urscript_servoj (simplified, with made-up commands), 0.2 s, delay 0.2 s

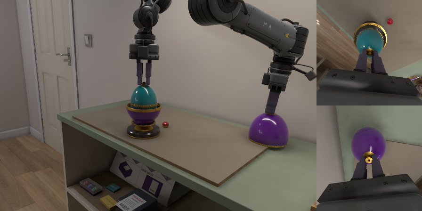R joints 20 5 10 59 -44 -81 -88, 503 -277 121, -5 9 -99, -87 -50 0, 18. L joints 66 6 -121 113 -61 -32 63, 177 1 198, -7 -8 -99, 76 -65 0, 17. Torso joints 786. Base. Camera -273 -695 335, 57 78 -26, 81 -59 2
right: servoj([0.3427, 0.0922, 0.1740, 1.0373, -0.7642, -1.4204, -1.5307])
right: rq_move(205)
left: servoj([1.1578, 0.0989, -2.1168, 1.9653, -1.0664, -0.5530, 1.0988])
left: rq_move(208)
set_torso([0.786])
set_base([0.000, 0.000, 0.0000])

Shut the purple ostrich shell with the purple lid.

right: servoj([0.3111, 0.0606, 0.2058, 1.1133, -0.7986, -1.4725, -1.5103])
right: rq_move(220)
left: servoj([1.1881, 0.1180, -2.0987, 2.0041, -1.0788, -0.5306, 1.0873])
left: rq_move(209)
